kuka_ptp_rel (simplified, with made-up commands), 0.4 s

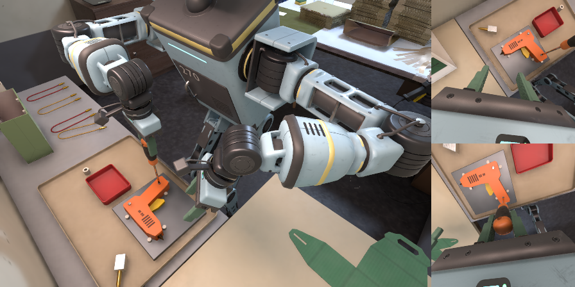R joints 120 -3 -86 90 -85 93 -81, 398 103 222, -1 0 -100, -9 -100 0, 32. L joints 120 84 -94 131 -90 61 2, 427 304 203, 36 -35 -87, -71 -71 -1, 60. Torso joints 423. Base. Camera 606 555 712, -50 -49 -71, -70 71 1

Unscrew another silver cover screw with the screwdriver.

R: PTP_REL {A1 -0.85, A2 -0.29, A3 0.94, A4 -0.03, A5 -0.85, A6 1.12, A7 -50.78}
R: GRIP(0.8)
